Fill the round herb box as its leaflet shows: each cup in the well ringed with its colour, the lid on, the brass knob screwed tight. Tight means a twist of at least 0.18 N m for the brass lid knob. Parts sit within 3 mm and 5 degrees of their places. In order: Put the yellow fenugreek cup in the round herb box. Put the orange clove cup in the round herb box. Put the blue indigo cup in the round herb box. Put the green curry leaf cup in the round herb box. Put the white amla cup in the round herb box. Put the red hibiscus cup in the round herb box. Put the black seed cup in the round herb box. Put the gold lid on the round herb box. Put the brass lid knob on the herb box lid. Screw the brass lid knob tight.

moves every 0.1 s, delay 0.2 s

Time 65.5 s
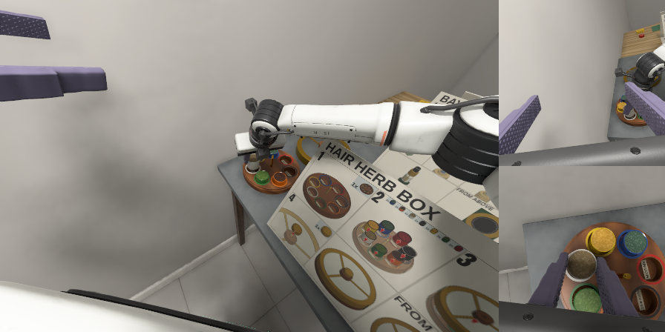C548 R503612362490589544597500524042e572534292 L443519318553529579576525440128e376567268

R500517500500500500514
R500510499500500500512
R500503500
hold
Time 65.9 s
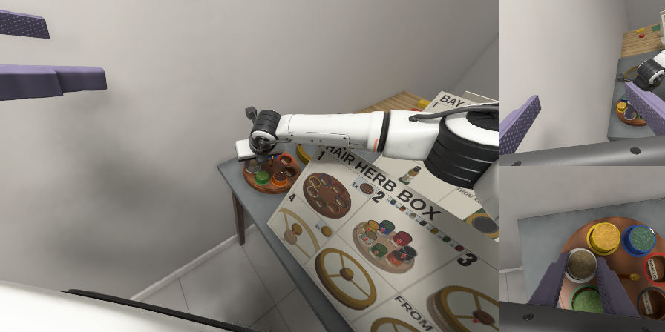C548 R503619362490589544597500523042e570537292 L443518318553529579576525440128e376567267

hold
hold
R500498500
R501489500
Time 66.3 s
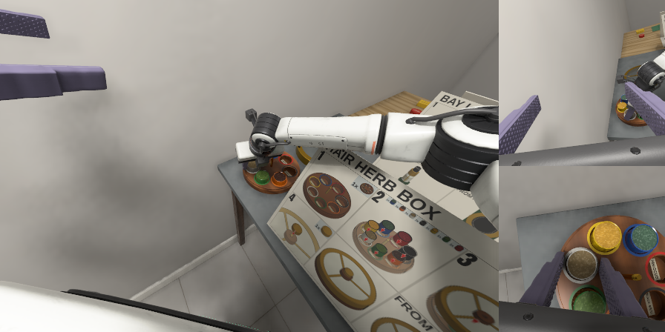C548 R503620362490589544597500523054e570538292 L443518318553529579576525440128e376567267

R503477500499501500514
R509463499497503500500
R517453498494506499500
R532454497490509498500
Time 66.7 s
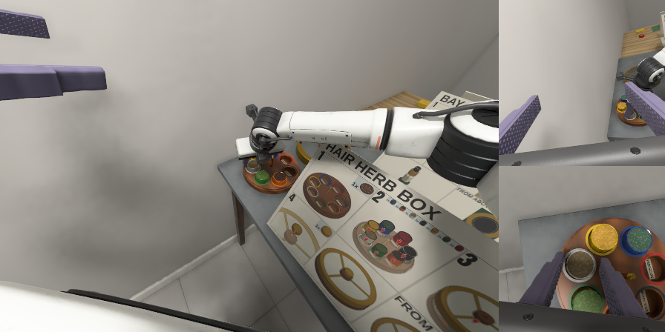C548 R504615362490589544597500523054e571535292 L443518318553529579576525440128e376567267

R544461495487512498500
R552469493488512499500
R556476492491511499500
R559483488494511500500
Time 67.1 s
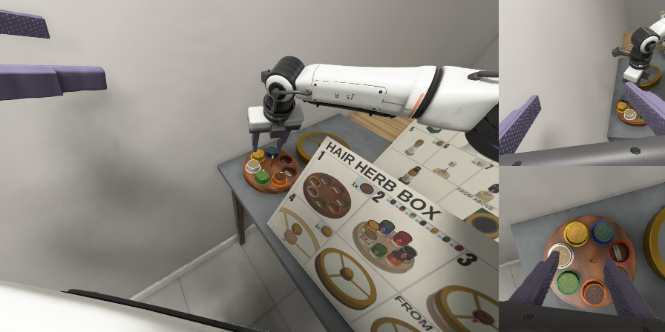C548 R519594360497595531600500508068e579523289 L443518318553529579576525440128e376567268

R559488484496511500500
R558492480497511500500e541491478
R556495476498511499500
R555497473498511499500
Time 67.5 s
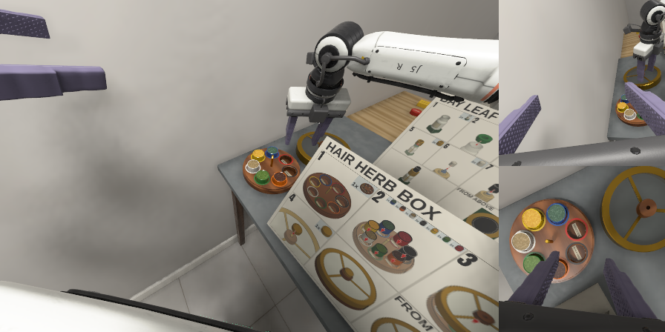C548 R542588355501597524600501494068e592520284 L443518318553529579576525440128e376567268

R554499470499511500500
R553500468500512500500
R551501465500512499500
R549502464500512499500
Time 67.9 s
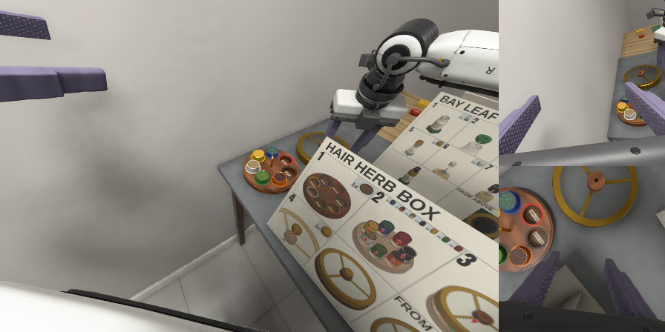C548 R569586342505597522597501475068e615519267 L443519318553529579576525440128e376567267

R549502463501512499500e530504455
R548504461501513499500e526506454
R547504461501513499500e523510452
R547505460500513499500e519513452
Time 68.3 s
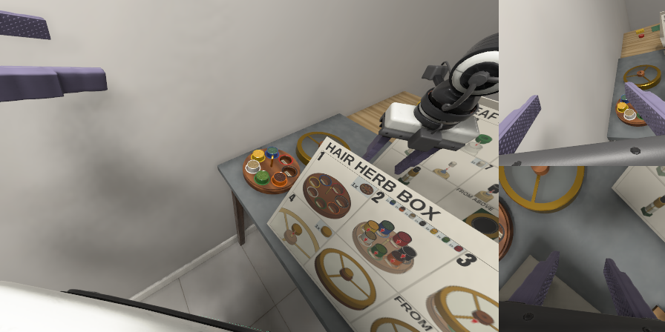C548 R588587328509597522592500460068e626521252 L443519318553529579576525440128e376567267

R546505460501513499500e515514450
R545506459501513498500
R545506458501513498500
R545507458501513498500
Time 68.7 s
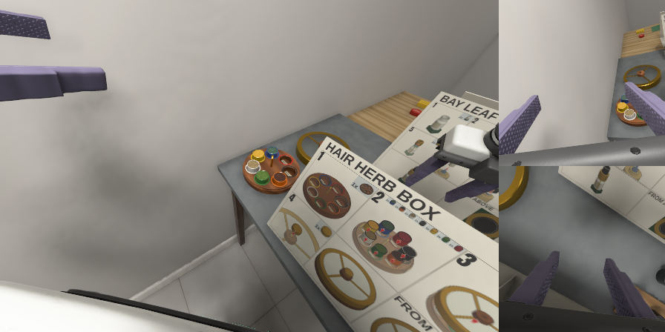C548 R609589311515596522582501443068e635526230 L443518318553529579576525440128e376567268

R545507459502512497500
R545507459501512497500
R545508459501513497500
R546508459502513497500
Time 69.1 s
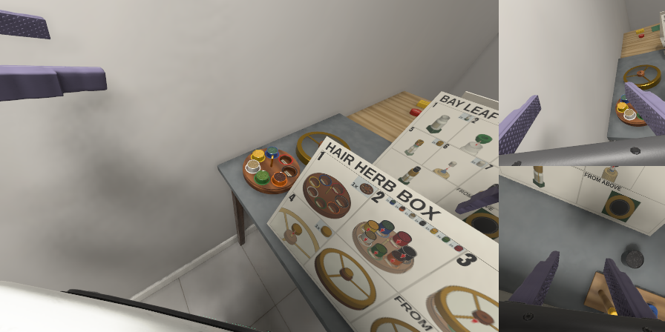C548 R628592293522595522569501428068e636536206 L443518318553529579576525440128e376567268

R546508459502513496500e485520461
R546509460501512496500e484520465
R546510463501512496500
R548511464502512495500
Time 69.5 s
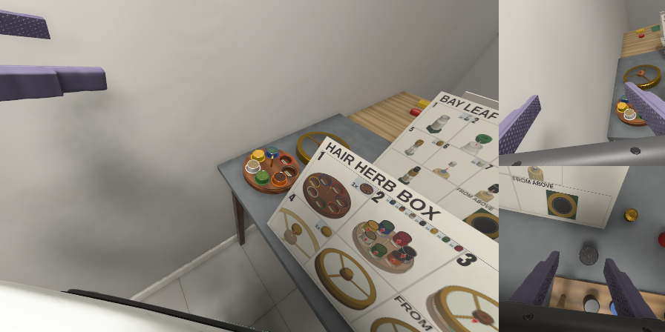C548 R651596272531593519552500415068e629547183 L443518318553529579576525440128e376567268

R549511465502511495500e486509478
R550511465502511495500e488508483
R549512467502510494500e490506487
R546517469501510494500e492505490
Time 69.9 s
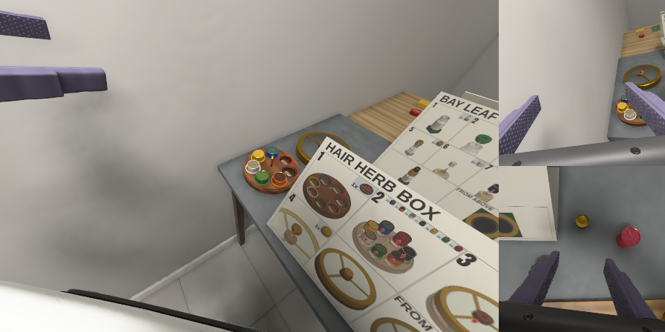C548 R670600258538591516539500408068e624550175 L443519318553529579576525440128e376567268

R540522474501509495500e495504494
R525523485501505496500e498502498
R510521494500502498500e499502499
R502513499
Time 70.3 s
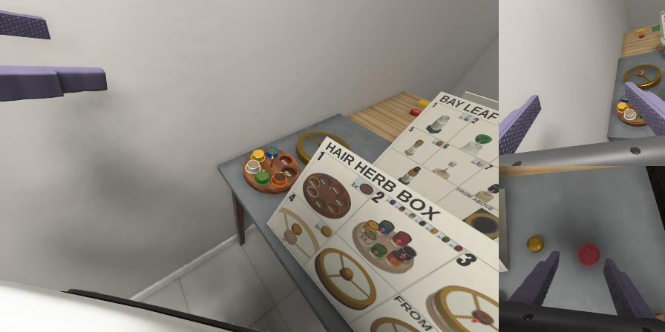C548 R691609244547587512524500403068e621552171 L443518318553529579576525440128e376567268

hold
hold
hold
hold
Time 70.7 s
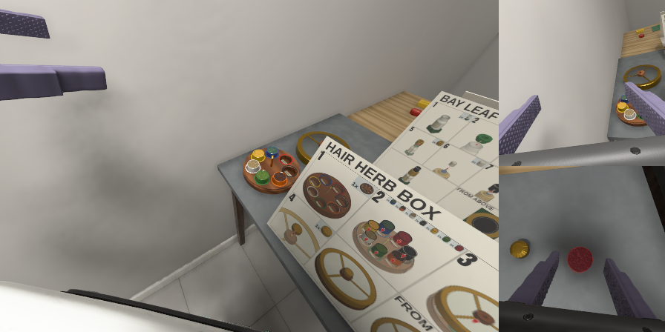C548 R692613243548587511523500403068e621552171 L443518318553529579576525440128e376567268

R503509502
R507518503
R508521503
R506518502501500499460
R503510501501500499460
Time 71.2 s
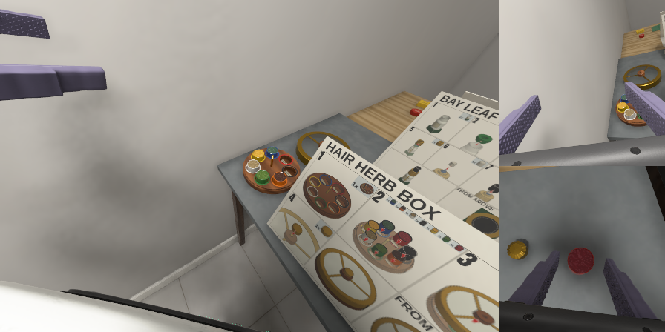C548 R694618244548587511523500403068e622552173 L443518318553529579576525440128e376567268

R501503501500500500460
hold
hold
R500500500500500500460
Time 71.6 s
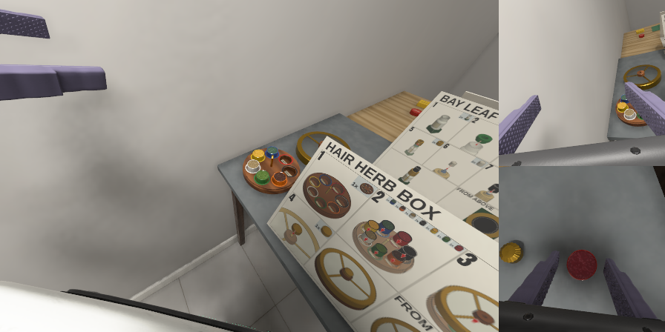C548 R695622244549586512523500403068e623552174 L443518318553529579576525440128e376567268

R500500500500500500490
R500500500500500500490
R500498500500500500490
R499488501500499500500e498503498
R496477504500498500500
